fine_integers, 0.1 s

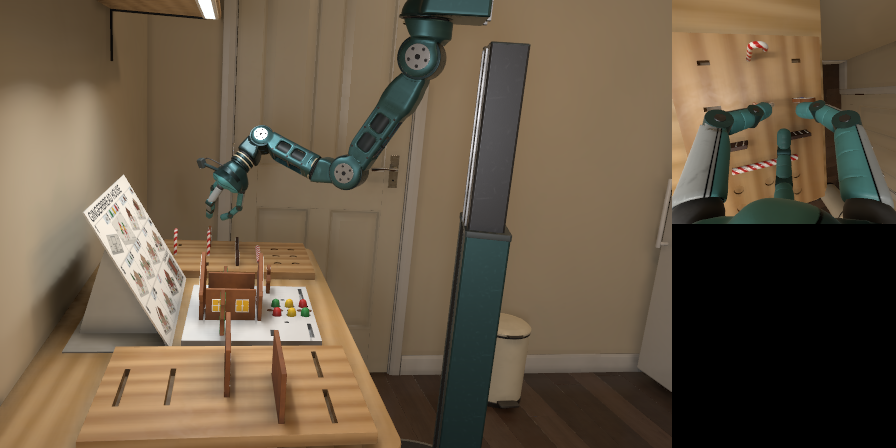R 612 -49 140, 43 -15 -89, -26 -96 3, 34, tips 0 -25 153, 22 13 153, -21 12 153. Base. Camera 64 1557 513, 12 -97 -22, -99 -14 7
61200,-4933,13965,29448,-3854,6947,3354,0,-2534,15268,2183,1260,15267,-2136,1233,15288,0,0,0

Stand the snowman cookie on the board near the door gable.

62403,-6995,13490,29219,-8439,5080,3311,0,-2536,15264,2165,1235,15263,-2151,1226,15283,-2,0,-1
